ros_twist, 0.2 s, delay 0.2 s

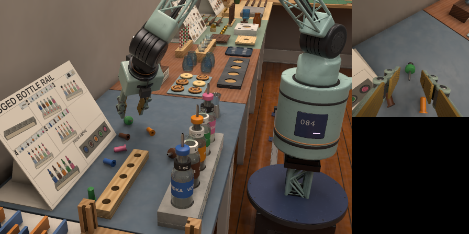R 544 -650 81, -44 -37 -82, -64 77 0, 56. Base. Camera 1703 -175 665, -87 -23 -44, -26 97 0

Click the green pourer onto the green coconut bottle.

twist: {linear: {x: -0.014, y: -0.010, z: -0.024}, angular: {x: 0.00, y: 0.00, z: 0.00}}
gripper: {position: 0.056}
cmd_vel: {linear: {x: 0.000, y: 0.000}, angular: {z: 0.00}}
